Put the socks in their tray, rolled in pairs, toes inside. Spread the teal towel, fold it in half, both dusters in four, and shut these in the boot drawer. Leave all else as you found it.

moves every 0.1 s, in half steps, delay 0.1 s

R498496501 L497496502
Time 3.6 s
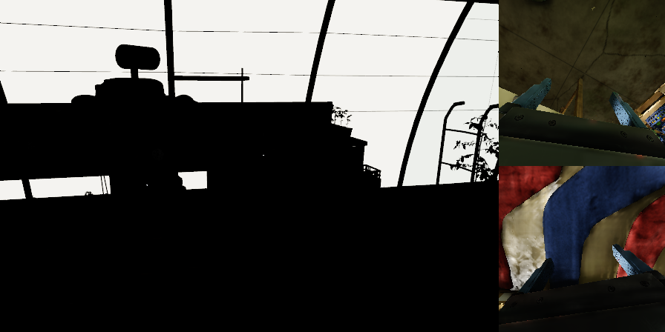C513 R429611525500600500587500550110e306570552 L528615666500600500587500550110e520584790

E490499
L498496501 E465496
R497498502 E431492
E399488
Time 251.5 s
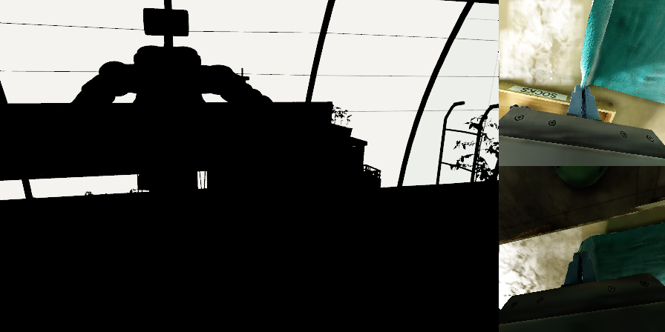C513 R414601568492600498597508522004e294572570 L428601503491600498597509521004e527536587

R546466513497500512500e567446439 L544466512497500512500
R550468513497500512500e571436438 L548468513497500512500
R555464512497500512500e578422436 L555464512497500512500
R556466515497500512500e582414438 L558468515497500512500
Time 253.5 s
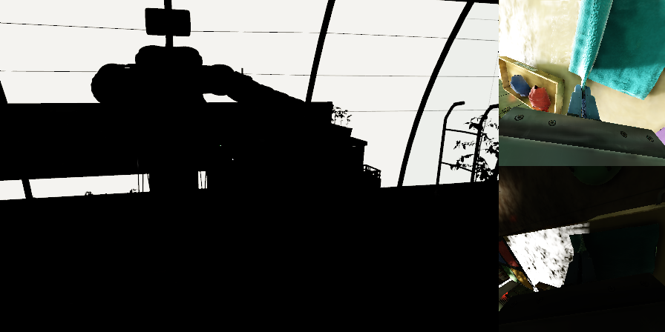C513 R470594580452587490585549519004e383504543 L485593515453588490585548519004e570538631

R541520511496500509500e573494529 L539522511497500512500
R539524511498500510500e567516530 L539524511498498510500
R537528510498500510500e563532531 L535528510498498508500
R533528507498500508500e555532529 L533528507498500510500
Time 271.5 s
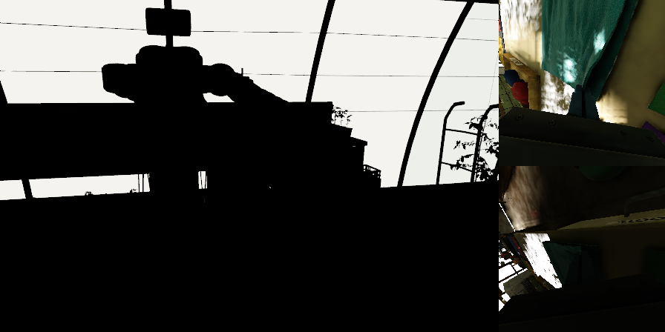C513 R494617586435574486573567516003e421517564 L507617521435574485573567516003e574552650

hold
R496496501498500502500
hold
hold
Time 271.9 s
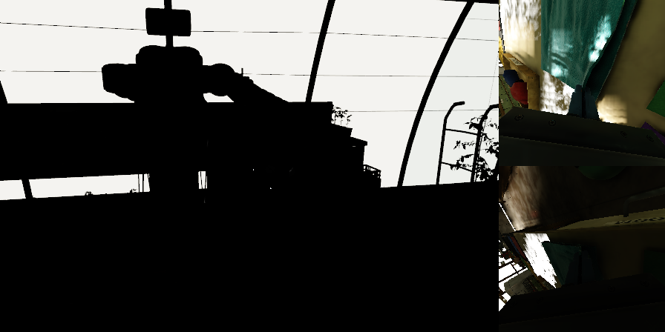C513 R494617586434574485572567516003e421517564 L507617521435575485573567516003e574552650

hold
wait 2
R496496501
L496496501
hold
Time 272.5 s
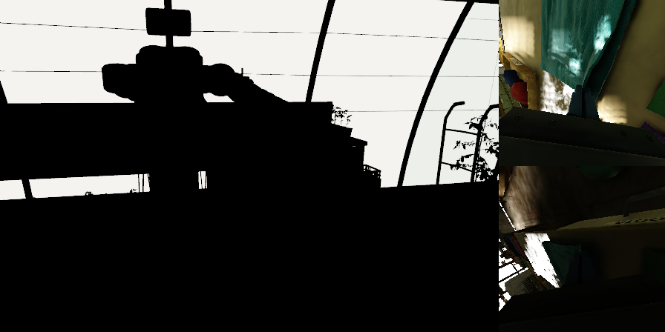C513 R494617586434574485572567516003e421517564 L507617521435575485573567516003e574552650

hold
hold
R496494501500500500527 L498494502500500500527
L498492502
hold
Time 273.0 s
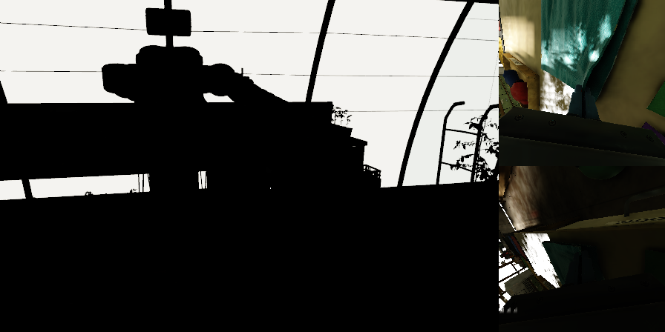C513 R493617586435574485572567516004e421517564 L507617521435575485573567516005e574552650

R500496502500500500518 L498496502500500500516
R505496503501500494500 L507498504501500494500
R515496505503500488500 L517498506503500488500
R523496507503500486500 L527494508501500486500
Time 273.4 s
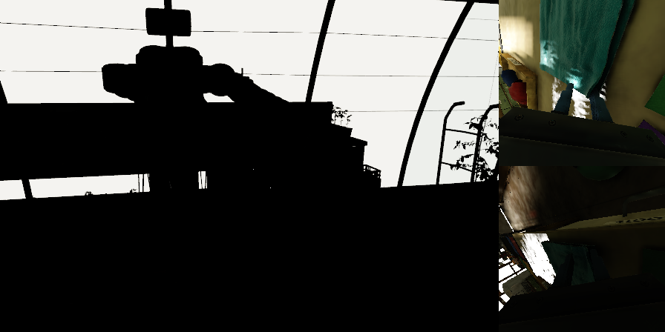C513 R495617586437576485574565516032e421517564 L508617522437576486575565517032e574551650

R528496511503500486500e514506511 L533494509503500486500
R527496508503500486500 L533492509503500486500
R523492507504500484506 L525490508504500484506
R511478505505500477500 L513478507505500477500
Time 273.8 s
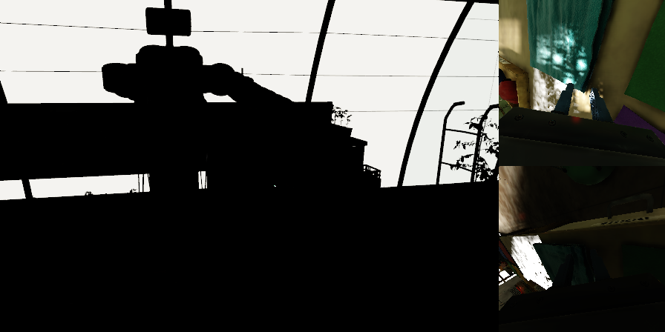C513 R501616588446583488581556518032e420516563 L516616523446583488581555518032e577546651

R503462503507500469511 L503462507507500469510
R498450500508500465500 L496450509508500465500
R496448501507500467500 L493450513507500467500
R490458500506500475500e453484471 L489458512506500475500
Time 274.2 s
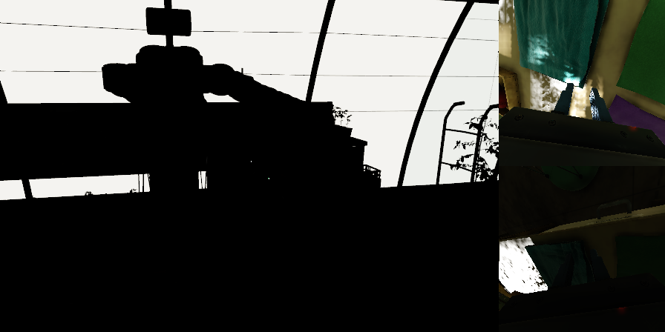C513 R502609588464593492591537520035e411513556 L516609525464593492591536521032e578540648

R484472500504500482500 L481468510504500482500e494484472
R472478498503500486500 L470478507504500484500
R461478493503500486500 L458478503503500486500
R447480490503500486500 L442482501503500486500
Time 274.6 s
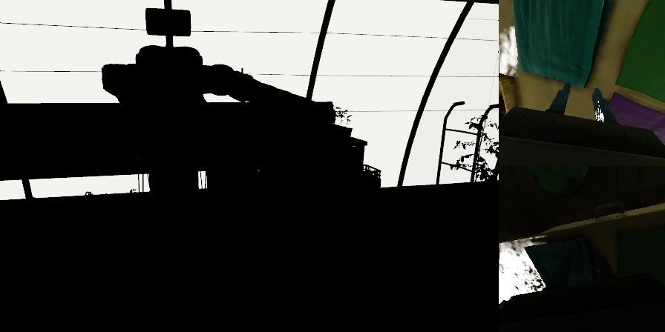C513 R498603587477597494595524521043e400508550 L512603526478597495595523522042e578535644

R437484490503500486500 L432482501503500486500
R426486490503500486500 L424486499503500486500
R421488488503500486500e406496471 L416488498503500486500
R415492485505500489500 L411490496503500486500e456508433
